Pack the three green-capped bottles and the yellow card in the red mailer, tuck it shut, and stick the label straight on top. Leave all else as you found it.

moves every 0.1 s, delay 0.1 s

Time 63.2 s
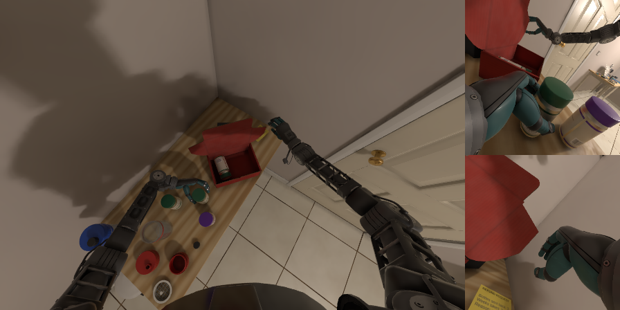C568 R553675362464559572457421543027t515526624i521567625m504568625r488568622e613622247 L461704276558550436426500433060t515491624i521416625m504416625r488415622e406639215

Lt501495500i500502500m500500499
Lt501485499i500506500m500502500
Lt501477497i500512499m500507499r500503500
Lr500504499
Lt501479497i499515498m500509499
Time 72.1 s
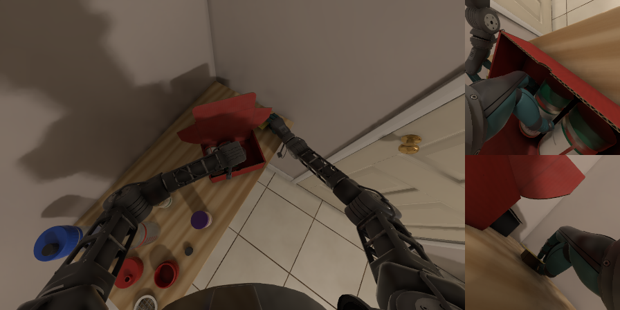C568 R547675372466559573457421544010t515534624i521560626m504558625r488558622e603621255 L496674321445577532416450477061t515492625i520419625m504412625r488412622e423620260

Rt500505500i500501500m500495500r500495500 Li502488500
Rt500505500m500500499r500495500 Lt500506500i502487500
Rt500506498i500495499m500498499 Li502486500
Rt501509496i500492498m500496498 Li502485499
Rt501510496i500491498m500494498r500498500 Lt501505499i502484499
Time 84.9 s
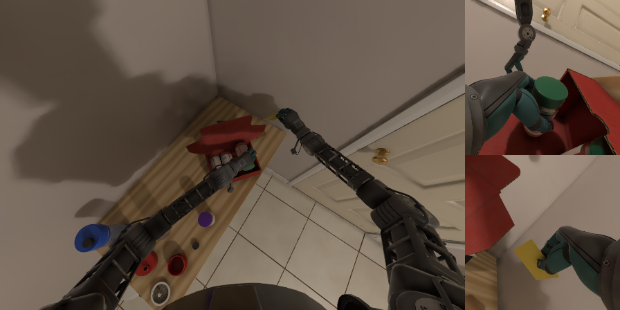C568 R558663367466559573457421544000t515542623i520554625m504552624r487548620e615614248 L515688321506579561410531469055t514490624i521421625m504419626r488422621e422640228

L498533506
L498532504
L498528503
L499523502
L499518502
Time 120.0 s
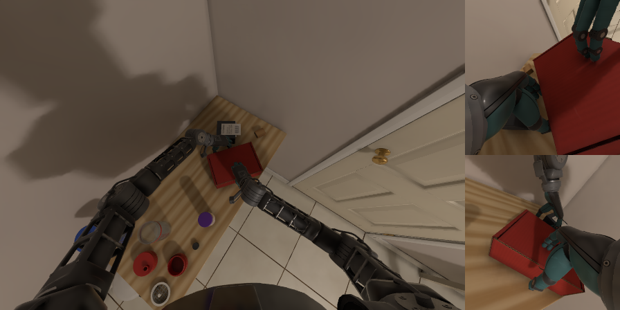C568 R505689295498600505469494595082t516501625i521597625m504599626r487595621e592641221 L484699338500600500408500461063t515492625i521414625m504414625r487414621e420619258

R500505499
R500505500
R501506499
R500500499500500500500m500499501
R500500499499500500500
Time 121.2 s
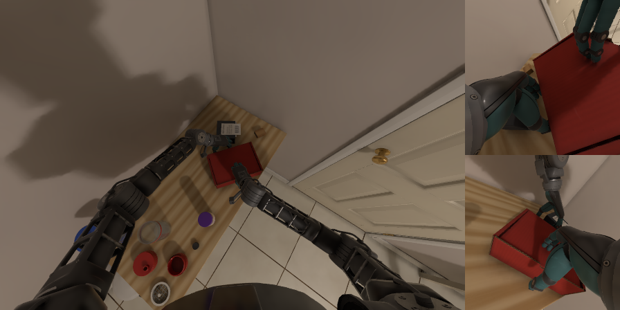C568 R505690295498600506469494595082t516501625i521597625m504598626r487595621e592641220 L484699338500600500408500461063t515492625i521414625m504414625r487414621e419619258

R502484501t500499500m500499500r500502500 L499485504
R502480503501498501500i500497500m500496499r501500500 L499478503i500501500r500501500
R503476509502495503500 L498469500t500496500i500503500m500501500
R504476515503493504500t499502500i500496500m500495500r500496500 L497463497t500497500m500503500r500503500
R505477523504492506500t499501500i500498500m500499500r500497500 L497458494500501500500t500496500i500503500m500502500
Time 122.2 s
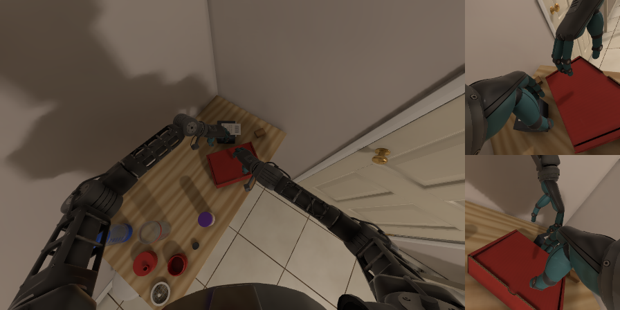C568 R508672312481597515450477583069t515505624i521588625m504590625r488588621e605631232 L481666334500600502407501463050t515484624i521421625m504418625r487420621e400609256

R508490533511488510500t500510500i500495500m500497500 L493459489502502501500t500498500i500504500m500505500
R508491534511488510500t500506500i500495500m500495500r500495500 L493459488502502501500t500496500i500505500m500505500r500505500
R508491534512487511500i500495500 L494459488503503501500m500505500
R508491533513487511500t500504500i500495500m500495500r500495500 L494460489504503501500t500496500i500504500m500505500r500505500
R508492530512490510500m500495500 L495466491503502501500t500496500m500504500r500503500
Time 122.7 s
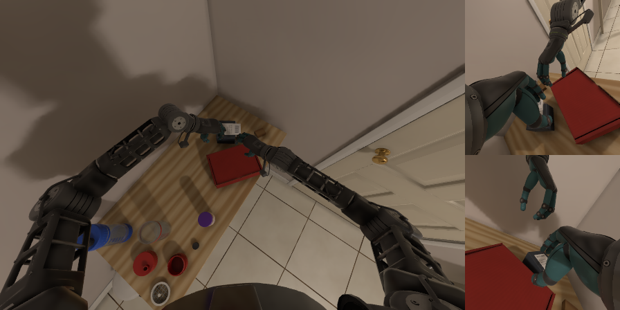C568 R511666329460588527439453564055t515513624i521581625m504584625r488582621e614617246 L477645328499600507406502467038t515480624i521428625m504426625r487427621e391602254

R507494526511492508500m500495500 L496475493502501501500m500501500
R507495523510493507500t500502500m500499500r500496500e498458539 L497481495502501501500i500502500m500503500r500501500
R508494525512491508500t500508500i500495500m500499500e490469533 L498484496502501501500t500497499m500501500
R506494526513489509500t500504500m500495500r500495500 L498487496t500499500m500502500
R506493528515489509500t500503500i500495500m500495500 L499492498501500501500t500495499i500502500
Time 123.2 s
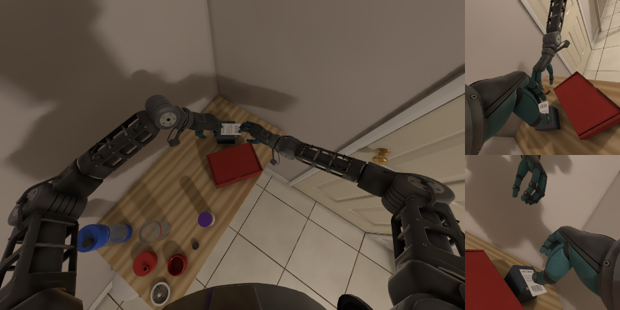C568 R515663342443574536439433542044t515519624i521576625m504580625r488576621e612599264 L476634325498599511405501469030t515475624i521431625m504430625r487430621e388598254

R506493528515489508500t500503500i500495500m500495500r500495500 Lt500501500i501500500
R506492528515490508500m500495500 Li500499500
R505490529514491507500i500496500m500495500r500495500 Li500499500
R504490527512493505500t500503500m500495500
R504491524511495504500t500502500m499500500r500497500
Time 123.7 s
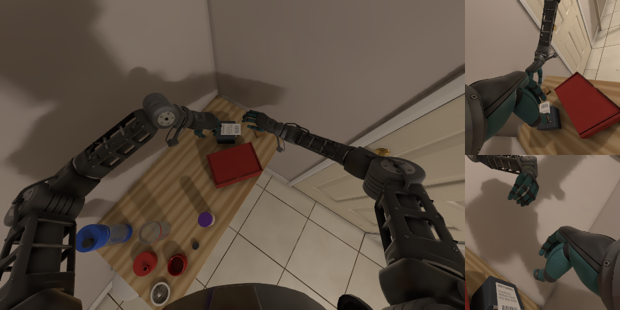C568 R517657357428556541444418513032t515523624i521569625m504571625r488570621e597601273 L475632325497599512405501468030t515476624i521431625m504430625r487430621e388598254

R503492518508497503500t500507498i500496499m500499499
R502495512505499502500t500501500i500499500m500499500
R501497506t500506499i500497499m500497499
R501499503t500499502i500501501m500498501
R500500501500500500500t500502500i500499500m500499500
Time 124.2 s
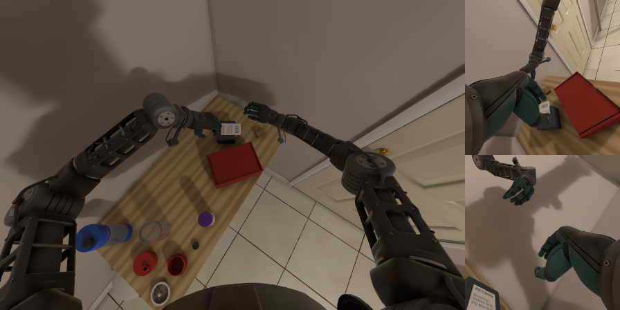C568 R518654364424549543447415502024t515528623i521566625m504568625r488568621e590603275 L476632325497599512405501468030t515476624i521431625m504430625r487430621e388598254

Rt500497501i500501501m500499501
hold
R501501500 L500501500
R501505500e501503501 L500505500e499502500
R500512500e501510501 L500512500e499509501
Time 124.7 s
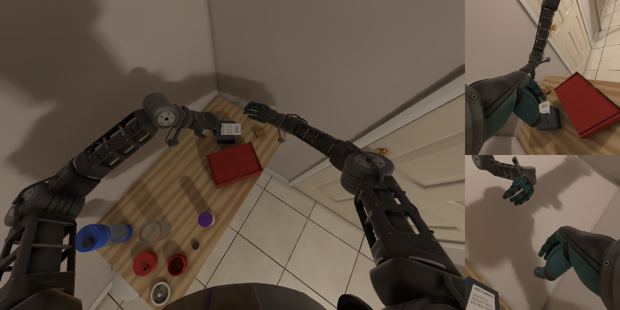C568 R518654364424549543447415502026t515526625i521567626m504567626r488568621e589603276 L476633325497599512405501468030t515476624i521431625m504430625r487430621e388598254

R499519499e501518500 L500519500e499517500
R500524500e498523500 L500524500e500522499
R501528500e495526500 L500528500e500525499
R500528500e495527500 L500528500e500525499
R499525500e498524500 L500525500e500524499
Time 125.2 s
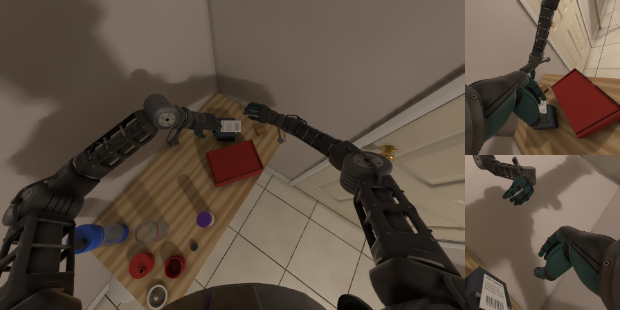C568 R520657368424549543447415502026t515526625i521567626m504567626r488568621e589606280 L477636329497599512405501468030t515476624i521431625m504430625r487430621e390601257

R500522500e500523500 L500522500e500523500
R500520500e502521500 L500520500e500522500
R500521500e501521500 L500520500e500521500
R500522500e500522500 L500521500e500521500
R500522500e500522500 L500522500e500521500
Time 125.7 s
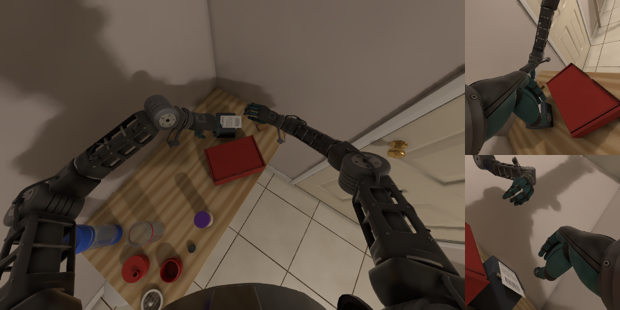C568 R522658367424549543447415502026t515526625i521567626m504567626r488568621e592607279 L479636328497599512405501468030t515476624i521431625m504430625r487430621e392601256

R500521500e501521500 L500522500e500521500
R500522500e501521500 L500522500e500522500
R500522500e500522500 L500522500e500523500
R500522500e500522500 L500521500e500522500
R500521500e501521500 L500521500e500521500
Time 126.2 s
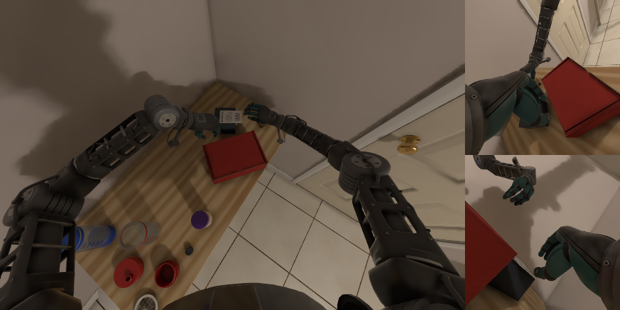C568 R520657367424549543447415502026t515526625i521567626m504567626r488568621e589606279 L477635328497599512405501469030t515476624i521431625m504430625r487430621e389600257

R500517500e505519500 L500517500e500520501
R500511500e506514500 L500512500e500516501
hold
hold
hold
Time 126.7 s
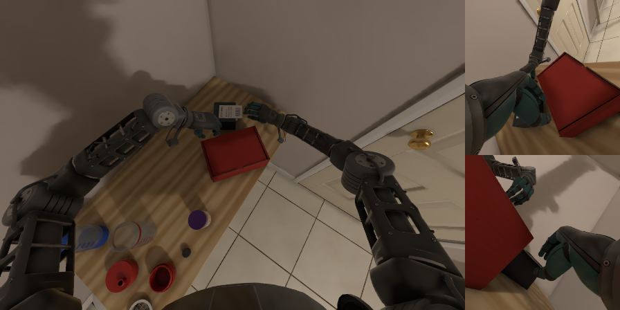C568 R519657368424549543447415502026t515526625i521567626m504567626r488568621e589605279 L476635329497599512405501469030t515476624i521431625m504430625r487430621e387600259

hold
hold
R500501500
R497501501
R494501501501500500500t500501500
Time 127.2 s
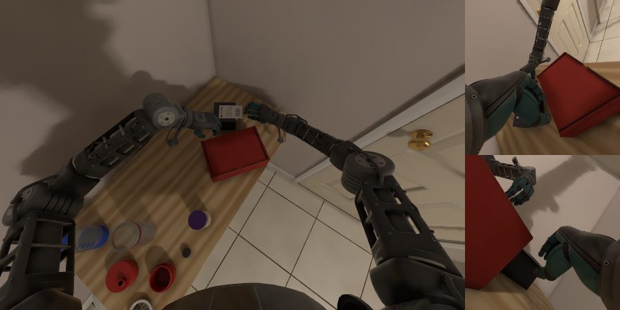C568 R518657368424549543447415502026t515526625i521567626m504567626r488568621e589605279 L476635329497599512405501469030t515476624i521431625m504430625r487430621e387600259

R489502503
R486502505501500500500i500499500m500499500r500499500
R484502506
R485501507t500501500
R489501506
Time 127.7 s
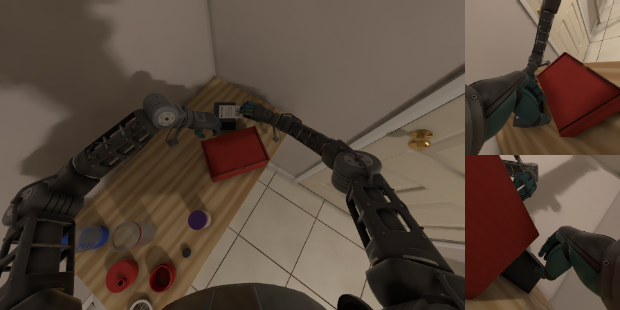C568 R512658371424548544447415501024t515527625i521566626m504566626r488567621e581607281 L475635329497599512405501469030t515476624i521431625m504430625r487430621e387600259

R492501504
hold
hold
R500500500
Rt499505500i500494500m500494500r500495500
hold
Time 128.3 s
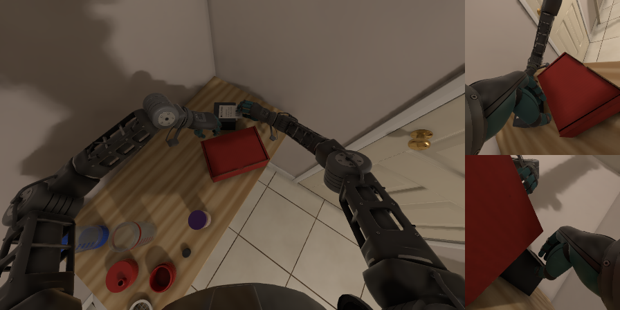C568 R510658372424548544447415501023t516528625i521566626m504566626r488567621e578608281 L476635329497599512405501469030t515476624i521431625m504430625r487430621e387600259

Rt500505500i500494500m500494500
Rt500505500i500493500m500494500r500495500
Rt500505500i500494500m500494500
Rt500505500i500497500m500494500r500495500
Rt500505500i500499499m500494500r500495500
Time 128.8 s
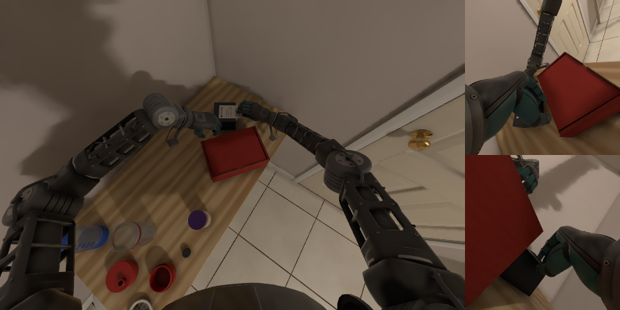C568 R510658372424548544447415501006t515536625i521558626m504556626r488559622e578607281 L475635329497599512405501469030t515476624i521431625m504430625r487430621e387600259

Rt500505500r500495500
Rt500505500m500499499r500495500
Rt500506497i500493498m500496497r500493500
Rt501512495i500490497m500494497
Rt502516493i499487496m501492496
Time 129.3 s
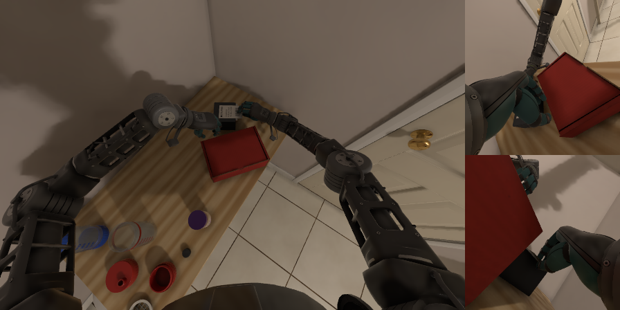C568 R510658372424548544447415501001t515540624i521557626m504554626r488550622e578607281 L475635329497599512405501469030t515476624i521431625m504430625r487430621e387600259

Ri499488496
R500502500t501513495m501492496r500497499
R501501500
R502499500
R504495500
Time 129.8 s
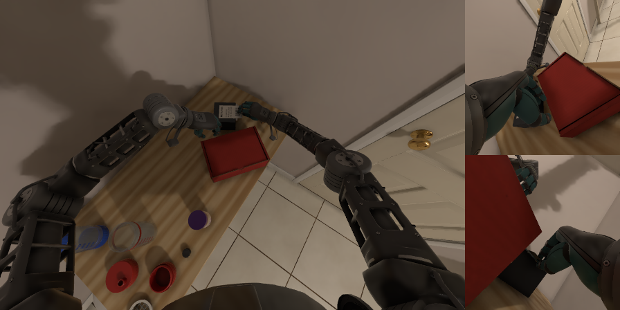C568 R510657372424548544447415501000t515542624i520555626m504553626r487548622e579607281 L475635329497599512405501469030t515476624i521431625m504430625r487430621e387600259

R507490500
R510484500
R512479500t501512496i500492497m500497499
R510473500t500509497i500494498m500498499
R509469500
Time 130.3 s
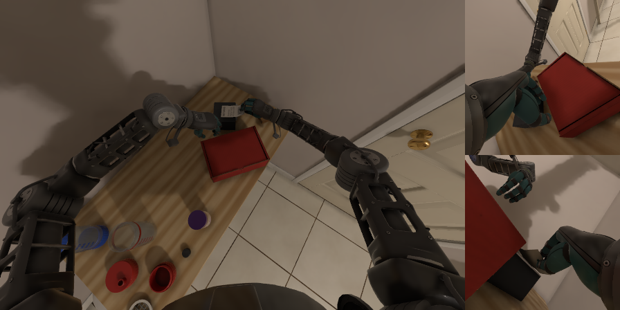C568 R513650372424548544447415501000t516542624i521553625m504551625r488546621e589601281 L476635329497599512405501469030t515476624i521431625m504430625r487430621e387600259

R510465497500501502500
R511464491501503504500e535481491
R511466480501508508500
R510469469502512512500
R509478455502518517500t500510496
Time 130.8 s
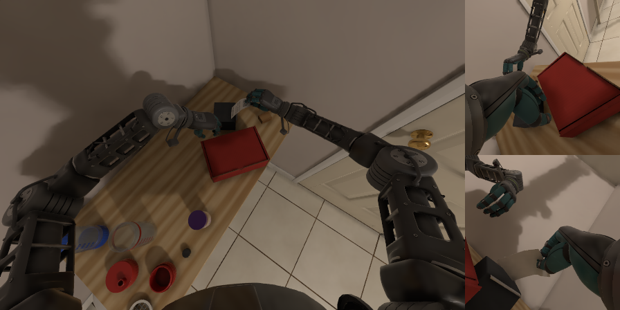C568 R518632367425542551453412504000t516542624i521553625m504551625r488546621e609595273 L476635330497599512405501469030t515476624i521431625m504430625r487430621e387600259

R507485446502523520500t500512495i500493497m500496498
R504494442501528520500t500513495i500492497e525541444
R500501444499530518500t500514494m501495498e510542451
R491508447497533514500i499492497m501495498e494545460
R483514450496535509500e478550467
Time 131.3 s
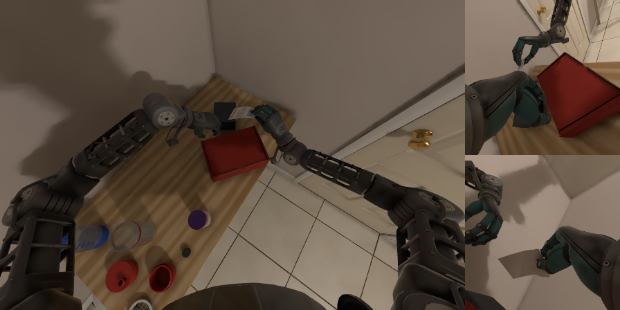C568 R521626342444520581487402516000t516542624i522553625m504552625r488546621e619615248 L476635329497599512405501469030t515476624i521431625m504430625r487430621e387600259

R473516453495535501500e462553474
R467516457493534494500e449553478 L499500500
R465512463493530489500e444546483
R466508469495524486500t500509497i499495498m500497499
R473504479497517487500
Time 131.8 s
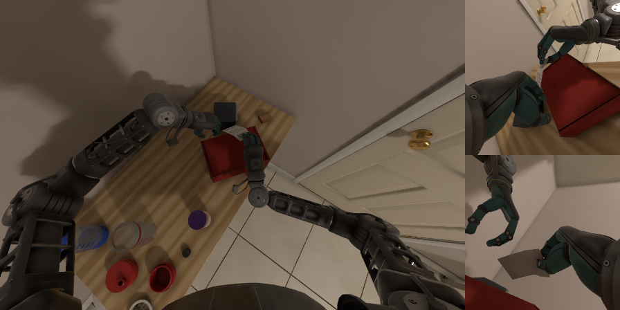C568 R509633320497529596496404529000t516542623i521553625m504551625r488546621e595638237 L475635329497599512405501469030t515476624i521431625m504430625r487430621e387600259

R481502486498511490500
R490501493499506495500
hold
hold
hold
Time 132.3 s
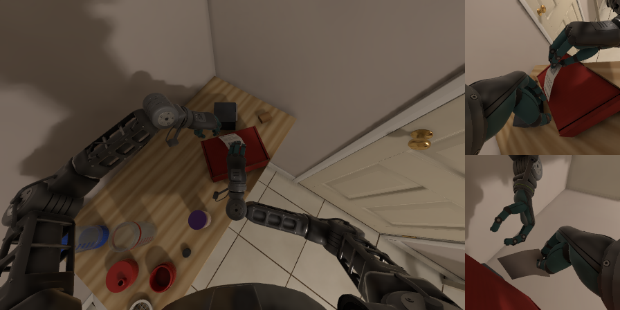C568 R502634315514531594490406532000t515542624i520553625m504551625r488546621e586642236 L475635329497599512405501469030t515476624i521431625m504430625r487430621e387600259

R499501500501501495500
R498503499503502491500
R498507498504502487500 L501500500
R499512497504502486500 L502501500
R500515496503502488500 L506503501
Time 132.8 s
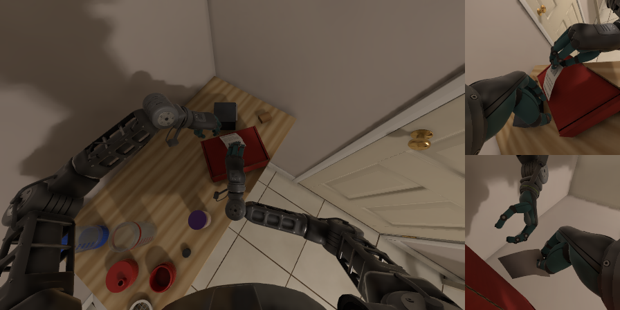C568 R502636315520525595478407529000t515542624i520553625m504552625r488546621e586642236 L476635329497599512405501469030t515476624i521431625m504430625r487430621e388600259

R501516494502502493500e500500500 L510505502
R502516492501501497500 L516507504
R503514492t499507498i500496499 L521509505
R503510492t500502499i500499499m500499499 L524510506
R502506494t500499500i500501500m500501500r500501500 L524510506
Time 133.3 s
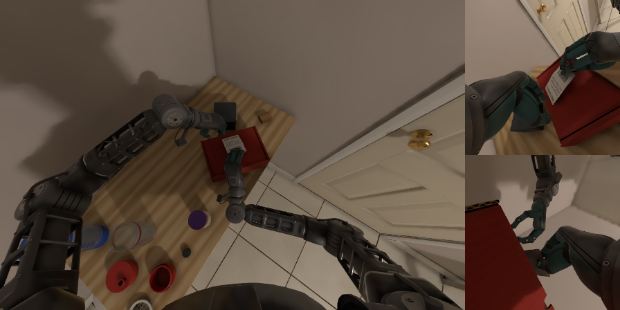C568 R503643311524520595470409527000t515541624i520554625m504551625r488546621e587643235 L483638331497599512405501469030t515476624i521431625m504431625r487430621e394602263

R501504496t500497500i500503500m500504500r500504500 L523510506500500499500
Rt500499500i500501500m500501500r500501500 L523511505
R501500499t500498500i500502500m500503500r500503500 L521511503
Rt500494500i500506500m500507500r500508500 L518511501
Rt500491500m500508500r500514501 L513510497
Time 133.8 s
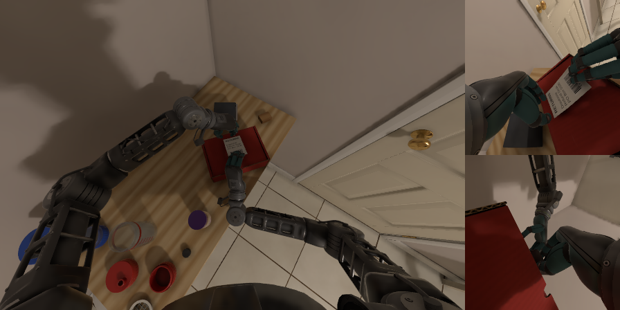C568 R503645310524520595470409527002t515539624i520556625m504555625r488549621e587643234 L494644333498599512405501469030t515476624i521431625m504430625r487430621e402605266

Rt500491500r500511501 L508510494
Rt500493500r500507501 L505508493
Rt499495500 L503505495
R500500500i501500500 L501502497
hold
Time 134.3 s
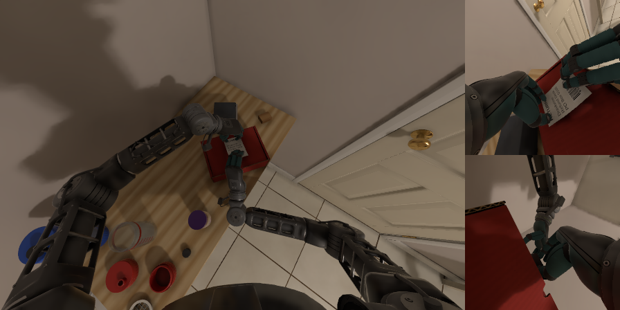C568 R504645310524520595470409527019t515528624i520562625m504562625r488562622e587643234 L498648331498599512405501469030t515476624i521431625m504430625r487430621e403607266

Rt500500501
Rt500501501
Rt500502501
Rt501503500
Rt501503500
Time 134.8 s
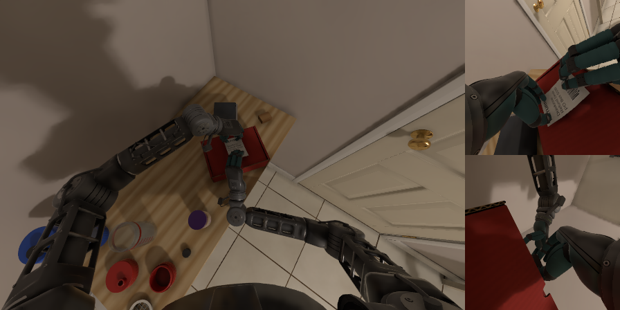C568 R503645310524520595470409527019t515528625i521561625m504562625r488562622e587643234 L498648331498599512405502469030t515476624i521431625m504430625r487430621e403607266

hold
Rt500502499
hold
hold
R502500500500498500500
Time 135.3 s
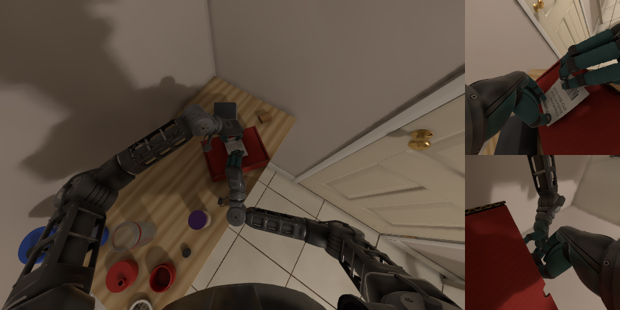C568 R503645310524520595470409527015t515532624i521561625m504562625r488562622e587643234 L497648331498599512405502469030t515476624i521431625m504430625r487430621e403607266

R503500500500497500500
R504500500500497500500
R503500500500497500500t500500501
L500500500
hold
